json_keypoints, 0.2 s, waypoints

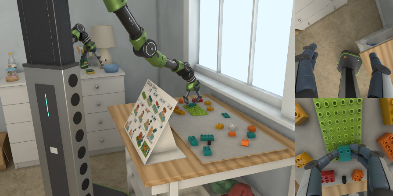R 574 -466 34, -8 2 -100, -61 79 7, 25, tips 0 -20 143, 12 22 145, -12 22 145. L 473 223 281, 19 9 -98, 19 -98 -6, 126, tips 0 75 145, 12 -74 147, -12 -74 147. Base. Camera -1102 -1010 634, 85 44 -30, 45 -89 -4
{"right": {"points": [584.2, -468.9, 153.6, 587.7, -483.7, 32.5, 560.3, -448.5, 35.6], "thumb": [0.0, -19.5, 142.8], "index": [11.5, 22.2, 145.4], "middle": [-11.5, 22.3, 145.3]}, "left": {"points": [450.7, 211.2, 398.1, 487.2, 151.0, 276.6, 459.5, 294.2, 285.1], "thumb": [0.0, 75.1, 145.4], "index": [11.5, -74.1, 146.5], "middle": [-11.5, -74.1, 146.5]}, "base": [0.0, 0.0, 0.000]}

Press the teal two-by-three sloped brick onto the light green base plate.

{"right": {"points": [582.7, -466.9, 143.2, 581.0, -475.2, 22.6, 562.5, -451.4, 25.0], "thumb": [0.0, 9.0, 128.2], "index": [11.5, -3.2, 135.5], "middle": [-11.5, -3.1, 135.4]}, "left": {"points": [452.3, 210.4, 398.0, 488.6, 150.2, 276.4, 460.9, 293.4, 285.0]}, "base": [0.1, 0.0, 0.000]}
